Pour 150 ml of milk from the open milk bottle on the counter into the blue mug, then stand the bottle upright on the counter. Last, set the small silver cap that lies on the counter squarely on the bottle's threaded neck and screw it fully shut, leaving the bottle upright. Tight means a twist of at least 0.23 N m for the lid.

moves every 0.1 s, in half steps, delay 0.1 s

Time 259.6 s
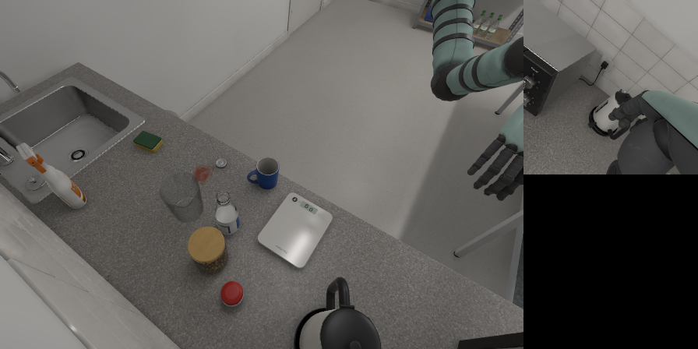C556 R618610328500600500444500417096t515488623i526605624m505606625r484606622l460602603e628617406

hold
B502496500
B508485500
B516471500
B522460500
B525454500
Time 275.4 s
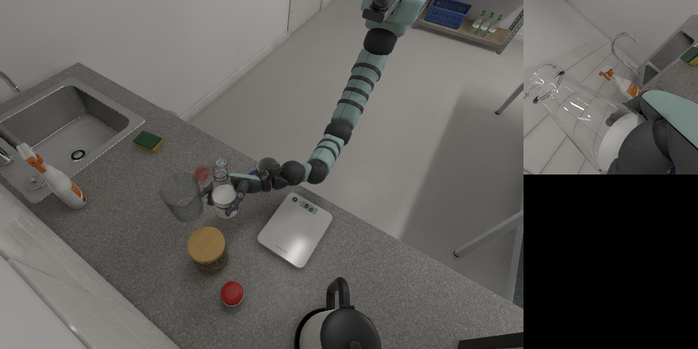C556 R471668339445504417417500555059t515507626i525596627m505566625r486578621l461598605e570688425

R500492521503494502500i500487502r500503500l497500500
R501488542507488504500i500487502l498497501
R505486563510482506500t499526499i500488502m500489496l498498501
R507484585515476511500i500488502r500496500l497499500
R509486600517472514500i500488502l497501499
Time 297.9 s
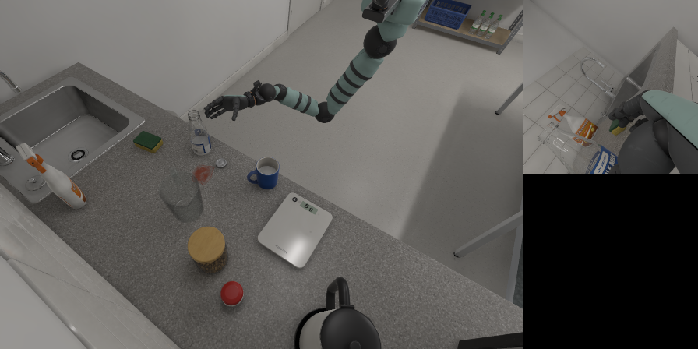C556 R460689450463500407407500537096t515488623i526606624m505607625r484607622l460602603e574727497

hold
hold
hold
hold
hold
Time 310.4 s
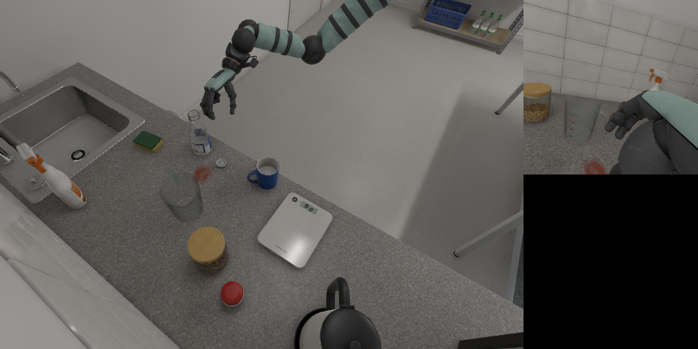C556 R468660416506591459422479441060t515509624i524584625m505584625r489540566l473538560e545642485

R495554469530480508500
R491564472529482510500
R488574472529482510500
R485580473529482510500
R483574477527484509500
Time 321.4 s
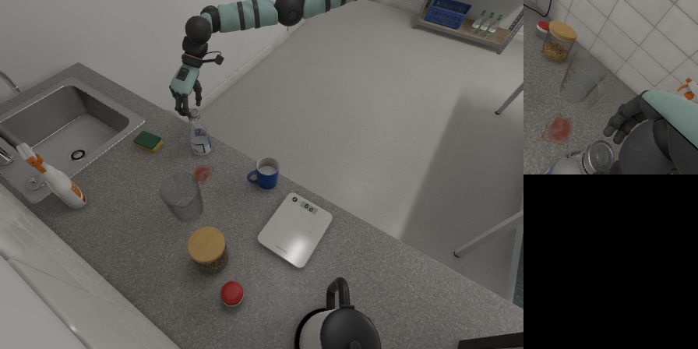C556 R442661426499600500453500412040t515519625i523574626m505574626r489540566l473538560e521605481

Rt500505500i499494500m500494500
Rt500505500i500495500m500494500
Rt500505500
Rt500504499i500497499m500498499
Rt500502500i500499500
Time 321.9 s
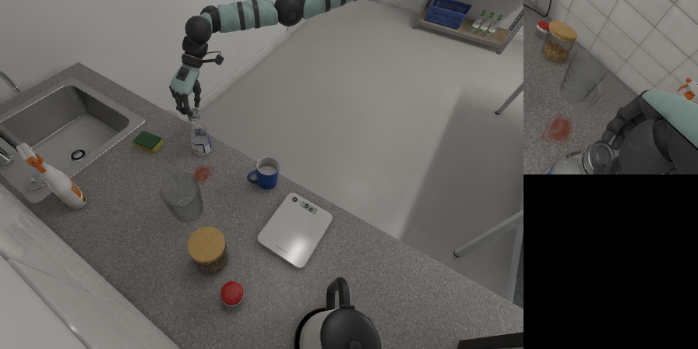C556 R442661426499600500453500412024t515527624i522566625m505566625r489540566l473538560e521605481

hold
hold
Rm500500501
hold
hold
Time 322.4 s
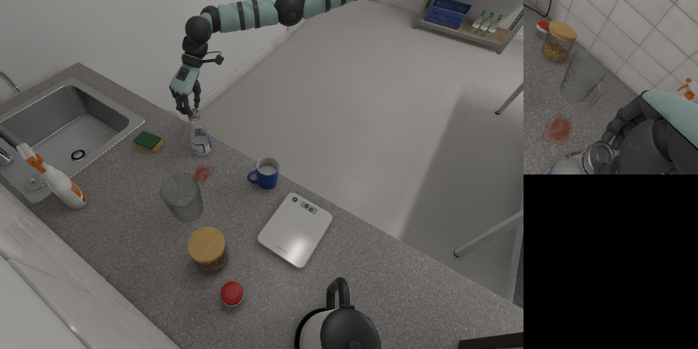C556 R442661426499600500453500412024t515527625i522566626m505566626r489540566l473538560e521605481

R500504500
R500508500
R503516502
R510522503
R512530507i500502500
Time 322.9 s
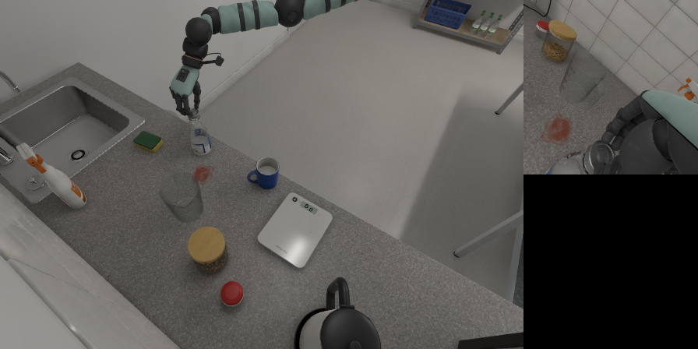C556 R442661426499600499453498412023t515527625i522565625m505566625r489540566l473538560e521607481

R516538509502502497500m500501500
R516542509504520498500
R517542507505538496500i500502501
R517544507503548495500
R516544509503554495500i500503501
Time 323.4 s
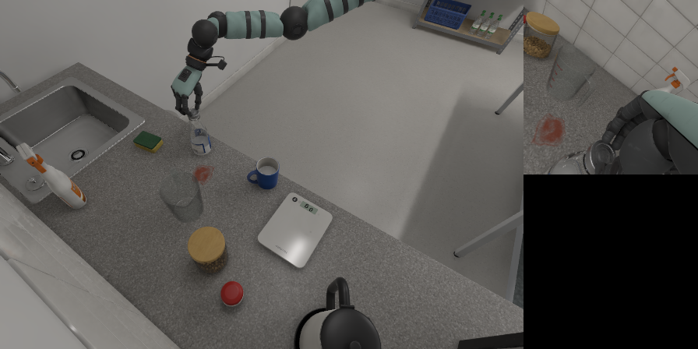C556 R442662426498600498430497429023t515527624i522565624m505566625r489540566l473538560e528621480

R516542509503552495500
R516542509503540495500i500503502m500501501
R516542509505534496500t500499500i500503502
R516542509505532496500
R516542509503530495500i500504501m500502501
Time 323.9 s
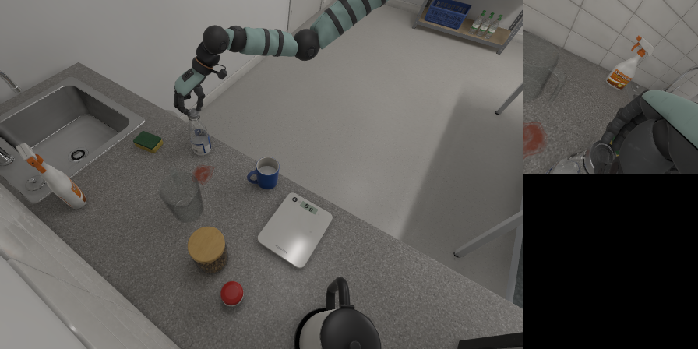C556 R442662426497600498410497456023t515527624i522565625m505566625r489540566l473538560e539633473

R516542509503528495500i500505501
R516542509504528493500
R516542509504528493500t500498501
R514542508504532493500t500503499i500500501m500499500l500500499
R514542508504538493500t501508498i500497499m500496499r500500497l500500498
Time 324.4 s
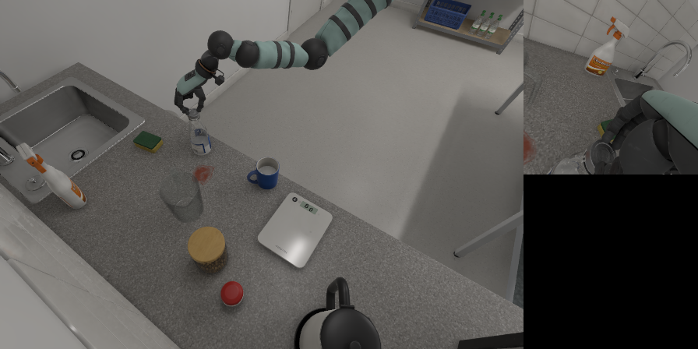C556 R442662426497600498402496482023t515528624i522566625m505567625r489540566l473538559e543632462

R514542508504544493500t501513497i500494499m500494499l500500497
R516542509504550493500t501515496i499493498m500494498r500500497
R516542509504554493500t502517496m500495499r500500497l500500498
R515542511504556493500t502514496i499493499m500498499l500500498
R513540510504554493500t503510498i500497501m500501501r500500497l500500498
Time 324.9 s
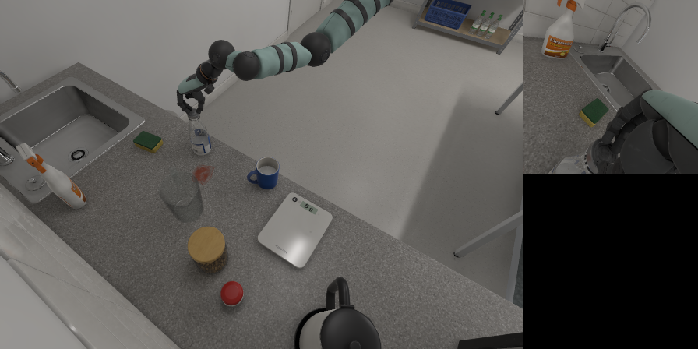C556 R442662425498600498404498528015t512531623i522562623m505559623r489540561l473538556e540617448

R513540510503536495500t503506499i500500501m500504501r500501497l500500498
R513538510t504504499i500502501l500501498
R507520508t504503500i500503502m500504502r500500501l500500499
R500498504t503499501i500505502m500506502r500499504l500499503
R496490502t502495501i501507502m500507502r500499506l500499505
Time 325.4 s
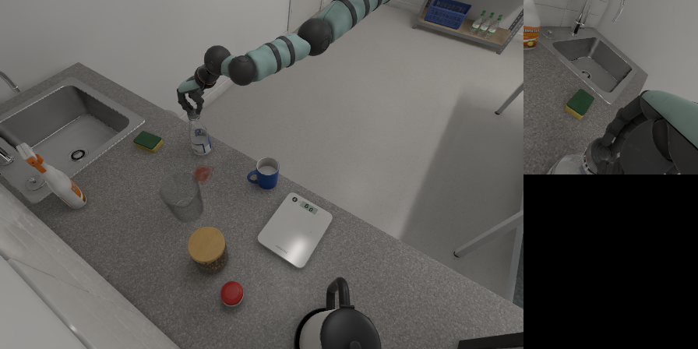C556 R442662426499600499409500542017t515531623i522562624m505564624r489541560l473538554e537607444

R496490500t500496501i500504501m500503501r500500506l500500505
R498494499500484500500r500500504
R500500500500464500500
R501504503502454501500
R500500500500454500500
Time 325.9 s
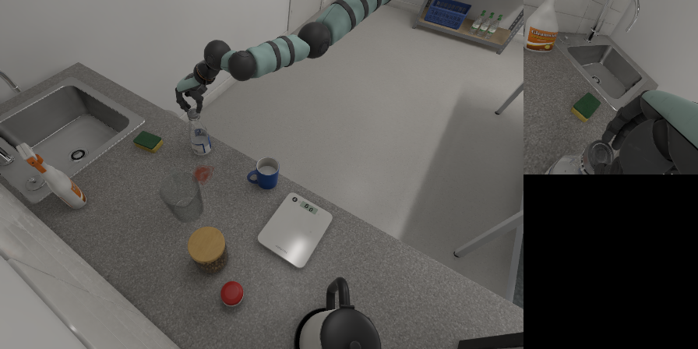C556 R441661426499600500402499521025t515527624i522566625m505567625r489540566l473538559e539616449

R500500500500458500500
R499500502500466500500
R500500500500472500500
R500500500500472500500
R502502501498472499500
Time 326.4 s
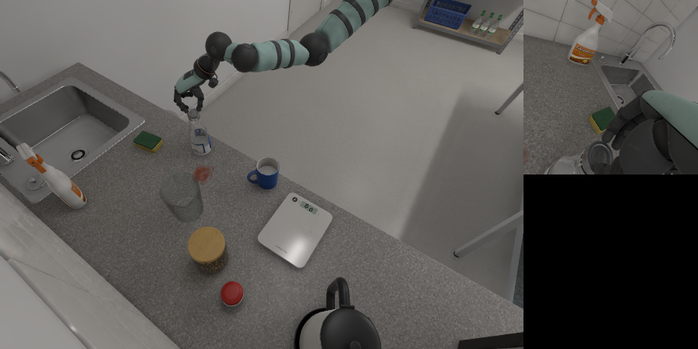C556 R441660426500600501401500488025t515527624i522566625m505567625r489540566l473538559e540626457

R502500501497474501500
R500500500497474501500
R500500500500474500500
R499500502500476500500
R501500498498478499500
